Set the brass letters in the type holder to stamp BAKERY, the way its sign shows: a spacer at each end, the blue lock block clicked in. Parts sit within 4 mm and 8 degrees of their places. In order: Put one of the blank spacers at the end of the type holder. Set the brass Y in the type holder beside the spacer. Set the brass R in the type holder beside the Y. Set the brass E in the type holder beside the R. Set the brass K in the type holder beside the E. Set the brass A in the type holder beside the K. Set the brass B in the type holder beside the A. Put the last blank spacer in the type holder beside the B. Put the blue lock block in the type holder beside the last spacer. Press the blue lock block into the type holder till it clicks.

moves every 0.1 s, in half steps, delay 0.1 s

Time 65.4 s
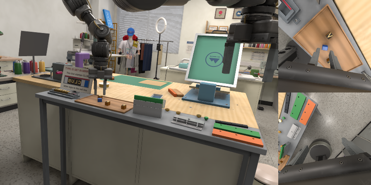C514 R568517370500600500538500407110e498475341 L456566480500600500597500525031e416457510

L503526499500490500500
L499530502
L498526499
L500514500500500500469
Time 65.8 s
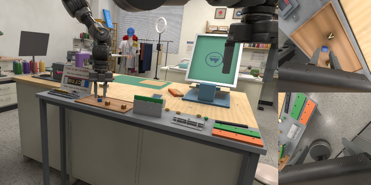C514 R568517370500600500538500407110e498475341 L456571480500600500595500531031e417460507

hold
hold
hold
L500498500
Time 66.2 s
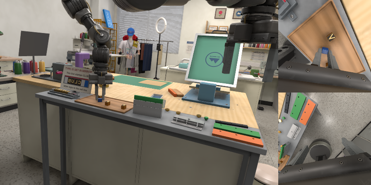C514 R568517370500600500538500407110e498475341 L456572480500600500595500531020e417460506

L500488500
L500474500
L492462503500496500500
L480460507500488500500
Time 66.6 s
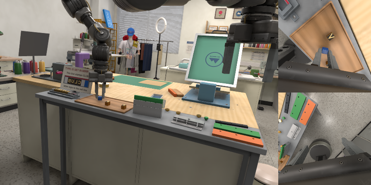C514 R568517370500600500538500407110e498475341 L456569480500600500595500531020e416459507

L450472517500468500500
L420488526500448500500
L398498534500434500500
L392498538500430500500
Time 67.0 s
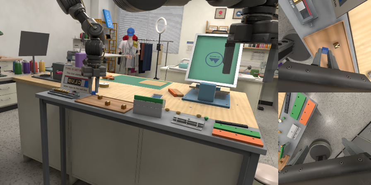C514 R568517370500600500538500407110e498475341 L445565484500600500584500555020e407455512

L397500536500434500500
L407504532500440500500
L431508522500454500500
L453510515500470500500e473488504
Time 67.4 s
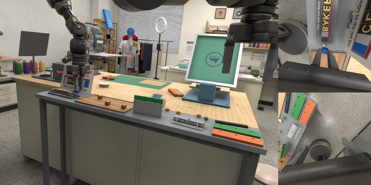C514 R568517370500600500538500407110e498475341 L424565491500600500551500586020e390449516

L475512509500484500500e491496501
L490510504500492500500
L496506500
hold
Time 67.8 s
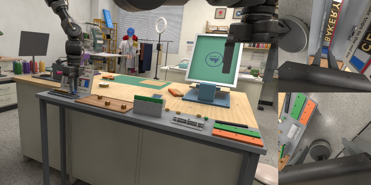C514 R568517370500600500538500407110e498475341 L420567493500600500541500591020e386448516

hold
hold
L500502500
L497504501
L496504500
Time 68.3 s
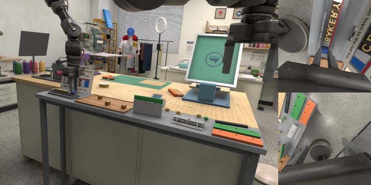C514 R568517370500600500538500407110e498475341 L419568493500600500541500591020e386448516

L496504500
L497506501
L499508502
L500510500
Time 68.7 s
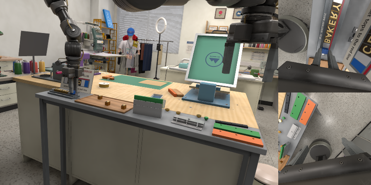C514 R568517370500600500538500407110e498475341 L419569493500600500542500591020e386449515

L501512498
L499508497
L498504499
hold
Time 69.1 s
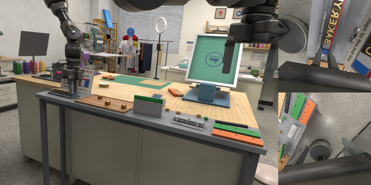C514 R568517370500600500538500407110e498475341 L419571493500600500542500591020e386450514

hold
L500502500500500500511
hold
hold
hold
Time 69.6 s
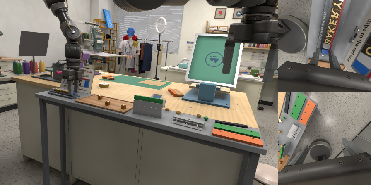C514 R568517370500600500538500407110e498475341 L419571493500600500542500591031e386450514

L499494502
L500484500
L500478500
L501480498
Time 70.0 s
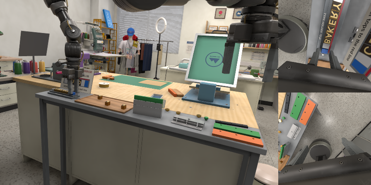C514 R568517370500600500538500407110e498475341 L419569493500600500542500591031e386450515

L500486500
hold
hold
hold
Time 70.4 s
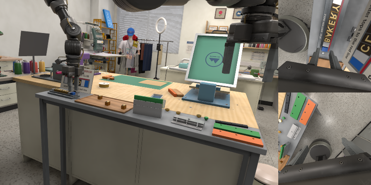C514 R568517370500600500538500407110e498475341 L419567493500600500542500591031e385448516

L501500498500500500481
hold
hold
hold
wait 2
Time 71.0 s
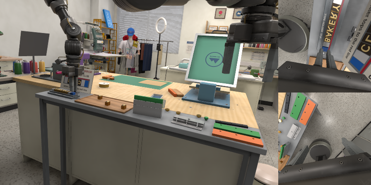C514 R568517370500600500538500407110e498475341 L419567493500600500542500591012e385448516

L500502500
L500506500
L500512500
L500518500
L500520500
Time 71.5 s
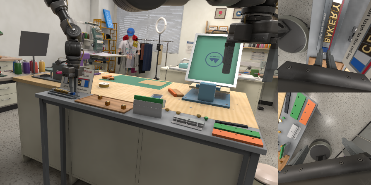C514 R568517370500600500538500407110e498475341 L419569493500600500542500591012e386449515

L498520499
L498524499
L498526499
hold
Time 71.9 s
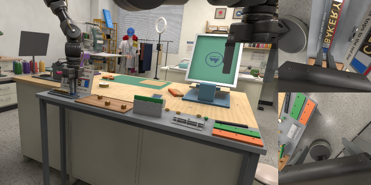C514 R568517370500600500538500407110e498475341 L419569493500600501541499591012e386450515

hold
L498520499
L498510499
L498502499
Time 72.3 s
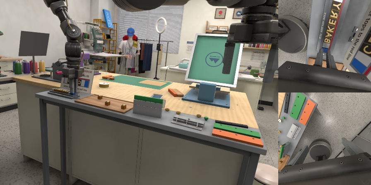C514 R568517370500600500538500407110e498475341 L419569493500600500542500591012e386450515

L498494499
L498490499500500500519
hold
hold
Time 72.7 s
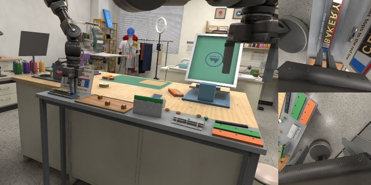C514 R568517370500600500538500407110e498475341 L419568493500600500542500591022e385449515

hold
hold
hold
L500504500
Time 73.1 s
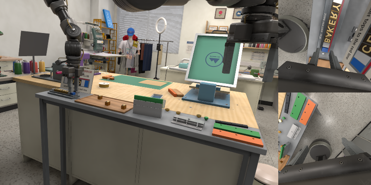C514 R568517370500600500538500407110e498475341 L419568493500600500542500591031e385449515

L501508498
L501512498
L500512500
L500510500
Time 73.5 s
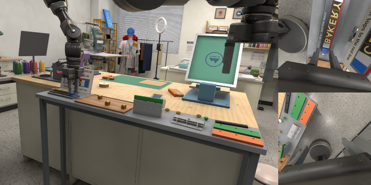C514 R568517370500600500538500407110e498475341 L419570493500600500541500591031e386450515

hold
hold
hold
L497500501500500500469
hold
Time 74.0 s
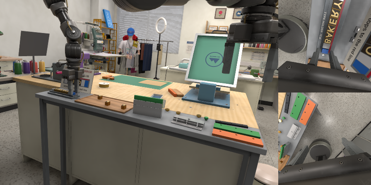C514 R568517370500600500538500407110e498475341 L419571493500600500542500591031e386450514

L500500500
hold
L500498500
L500496500
hold
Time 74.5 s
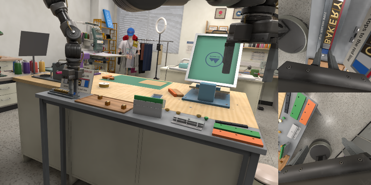C514 R568517371500600500538500407110e498475341 L419571493500600500542500591020e386450514

hold
L500496500500500500526
hold
hold
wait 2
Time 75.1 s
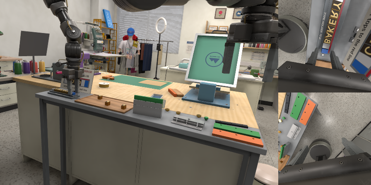C514 R568517370500600500538500407110e498475341 L419570493500600500542500591045e386450514

hold
L500494500
L501484498
L500458500500500500540
L498428499500500500540
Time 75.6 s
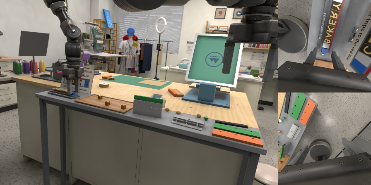C514 R568517370500600500538500407110e498475341 L419569493500600500542500591046e385449515

L493402501500500500540
L485392500500500500540
L475398503500500500538
L473416504
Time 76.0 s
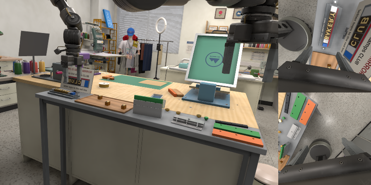C514 R568517370500600500538500407110e498475341 L417551493500600500542500591086e381437521

L475442503
L482466501
L492486499
L498496499
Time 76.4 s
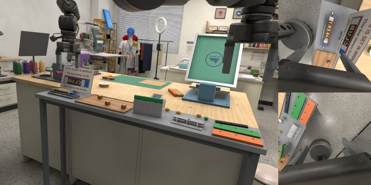C514 R568517370500600500538500407110e498475341 L413538494500600500542500591110e376425525

hold
hold
hold
hold
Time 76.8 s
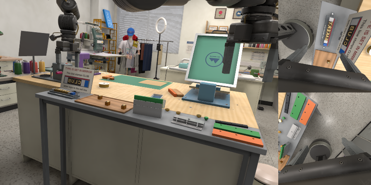C514 R568517370500600500538500407110e498475341 L412538494500600500542500591110e376425525

hold
hold
hold
hold
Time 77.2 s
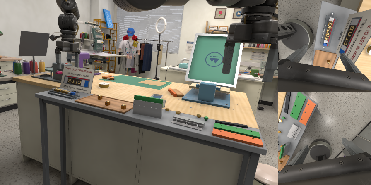C514 R568517370500600500538500407110e498475341 L412538494500600500542500591110e376425525

done
